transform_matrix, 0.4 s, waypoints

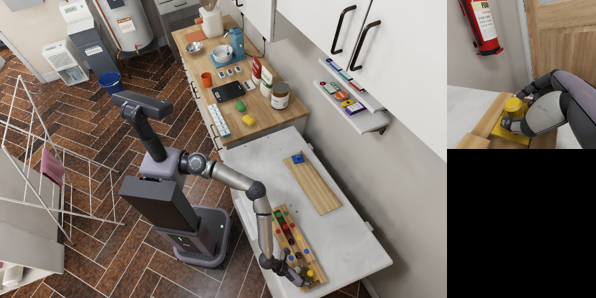R -261 -684 65, 41 -75 -53, -87 -49 2, 20, tips 13 17 105, 13 62 105, 5 37 62, -8 34 55. Base. Camera -449 -487 1267, 54 20 -82, 18 -98 -12
matrix: 0.268 -0.873 0.408 -0.261 -0.452 -0.488 -0.747 -0.684 0.851 0.015 -0.525 0.065; gripper: 0.020; thumb: 0.013 0.017 0.105; index: 0.013 0.062 0.105; middle: 0.005 0.037 0.062; ring: -0.008 0.034 0.055
base: 0.000 0.000 0.000

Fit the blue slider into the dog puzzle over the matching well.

matrix: 0.306 -0.871 0.384 -0.129 -0.515 -0.491 -0.703 -0.604 0.801 0.018 -0.599 0.071; gripper: 0.019; thumb: 0.013 0.016 0.105; index: 0.012 0.062 0.105; middle: 0.005 0.036 0.062; ring: -0.009 0.034 0.054
